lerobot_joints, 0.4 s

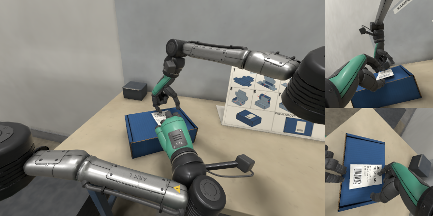R joints 128 22 -110 60 119 -79 -34, 637 -122 107, -14 -39 -91, 35 84 -41, 41, tips 15 8 124, 15 83 125, 6 44 74, -10 41 66, -22 39 59. L joints 101 4 -100 113 -4 -112 115, 515 -117 114, 79 -13 -60, -61 -26 -75, 27, tips 15 -26 124, 24 -68 125, 6 -67 126, -10 -41 66, -22 -39 59. Torso joints 125. Base. Camera 221 -16 378, 83 -16 -53, -16 -99 5
{"right_j1.pos": 127.5, "right_j2.pos": 21.7, "right_j3.pos": -110.0, "right_j4.pos": 59.9, "right_j5.pos": 118.5, "right_j6.pos": -78.6, "right_j7.pos": -33.8, "right_grip.pos": 42, "right_thumb_x.pos": 14.8, "right_thumb_y.pos": 8.0, "right_thumb_z.pos": 124.1, "right_index_x.pos": 15.0, "right_index_y.pos": 83.4, "right_index_z.pos": 125.2, "right_middle_x.pos": 6.3, "right_middle_y.pos": 43.6, "right_middle_z.pos": 74.2, "right_ring_x.pos": -10.0, "right_ring_y.pos": 40.6, "right_ring_z.pos": 66.0, "right_little_x.pos": -21.6, "right_little_y.pos": 38.7, "right_little_z.pos": 59.5, "left_j1.pos": 101.1, "left_j2.pos": 4.0, "left_j3.pos": -99.6, "left_j4.pos": 113.0, "left_j5.pos": -4.1, "left_j6.pos": -112.4, "left_j7.pos": 114.8, "left_grip.pos": 28, "left_thumb_x.pos": 15.3, "left_thumb_y.pos": -25.7, "left_thumb_z.pos": 124.2, "left_index_x.pos": 23.9, "left_index_y.pos": -67.6, "left_index_z.pos": 125.3, "left_middle_x.pos": 6.1, "left_middle_y.pos": -67.4, "left_middle_z.pos": 125.6, "left_ring_x.pos": -9.5, "left_ring_y.pos": -40.5, "left_ring_z.pos": 66.2, "left_little_x.pos": -21.5, "left_little_y.pos": -38.7, "left_little_z.pos": 59.1, "t1.pos": 125.4, "forward.pos": 0.0, "left.pos": 0.0, "turn_left.pos": 0.0}

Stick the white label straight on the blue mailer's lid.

{"right_j1.pos": 126.6, "right_j2.pos": 20.3, "right_j3.pos": -110.7, "right_j4.pos": 58.7, "right_j5.pos": 118.2, "right_j6.pos": -79.0, "right_j7.pos": -34.0, "right_grip.pos": 56, "right_thumb_x.pos": 14.8, "right_thumb_y.pos": 7.6, "right_thumb_z.pos": 124.1, "right_index_x.pos": 14.4, "right_index_y.pos": 111.2, "right_index_z.pos": 120.3, "right_middle_x.pos": 6.4, "right_middle_y.pos": 43.7, "right_middle_z.pos": 74.0, "right_ring_x.pos": -10.1, "right_ring_y.pos": 40.6, "right_ring_z.pos": 65.3, "right_little_x.pos": -21.4, "right_little_y.pos": 38.6, "right_little_z.pos": 59.4, "left_j1.pos": 100.5, "left_j2.pos": 13.9, "left_j3.pos": -91.4, "left_j4.pos": 121.2, "left_j5.pos": 5.6, "left_j6.pos": -105.6, "left_j7.pos": 110.8, "left_grip.pos": 28, "left_thumb_x.pos": 15.2, "left_thumb_y.pos": -25.5, "left_thumb_z.pos": 124.4, "left_index_x.pos": 23.9, "left_index_y.pos": -67.6, "left_index_z.pos": 125.3, "left_middle_x.pos": 6.1, "left_middle_y.pos": -67.4, "left_middle_z.pos": 125.6, "left_ring_x.pos": -9.6, "left_ring_y.pos": -40.2, "left_ring_z.pos": 65.5, "left_little_x.pos": -21.4, "left_little_y.pos": -38.7, "left_little_z.pos": 59.1, "t1.pos": 124.7, "forward.pos": 0.1, "left.pos": 0.0, "turn_left.pos": 0.0}
